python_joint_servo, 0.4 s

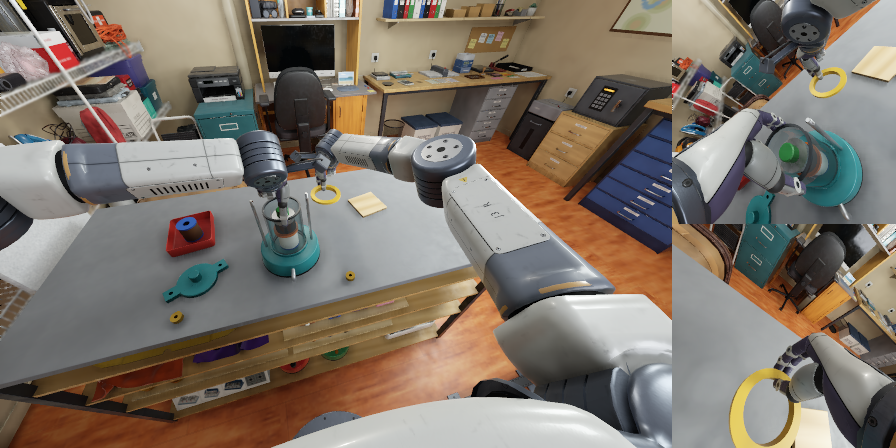R joints 92 14 -114 44 84 -45 42, 795 -150 87, 0 0 -100, 100 -4 0, 8, tips 14 35 125, 24 57 126, 6 58 126, -10 43 56, -22 42 51. L joints 104 18 -102 99 64 -76 83, 583 -3 190, 2 4 -100, -100 3 -2, 92, tips 15 5 124, 24 -101 125, 6 -101 126, -10 -43 56, -22 -42 51. Torso joints 674. Base. Camera 128 -21 568, 68 -18 -71, -26 -97 0
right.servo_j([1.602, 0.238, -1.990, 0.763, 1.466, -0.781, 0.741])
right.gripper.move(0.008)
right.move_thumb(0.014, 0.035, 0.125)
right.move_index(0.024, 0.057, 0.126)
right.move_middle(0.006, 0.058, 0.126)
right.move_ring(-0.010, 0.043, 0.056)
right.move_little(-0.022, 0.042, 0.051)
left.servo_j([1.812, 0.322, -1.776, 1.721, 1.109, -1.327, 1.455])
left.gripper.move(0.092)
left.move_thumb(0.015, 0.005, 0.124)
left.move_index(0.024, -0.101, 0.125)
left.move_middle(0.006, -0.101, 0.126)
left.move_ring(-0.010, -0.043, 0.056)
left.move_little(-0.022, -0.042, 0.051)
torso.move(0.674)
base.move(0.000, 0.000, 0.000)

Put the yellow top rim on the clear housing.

right.servo_j([1.615, 0.241, -1.981, 0.766, 1.472, -0.797, 0.731])
right.gripper.move(0.000)
right.move_thumb(0.016, 0.049, 0.120)
right.move_index(0.023, 0.051, 0.124)
right.move_middle(0.006, 0.051, 0.124)
left.servo_j([1.809, 0.318, -1.778, 1.711, 1.115, -1.327, 1.445])
left.gripper.move(0.077)
left.move_thumb(0.015, -0.013, 0.127)
left.move_index(0.023, -0.093, 0.127)
left.move_middle(0.006, -0.092, 0.127)
left.move_ring(-0.010, -0.044, 0.056)
left.move_little(-0.021, -0.042, 0.051)
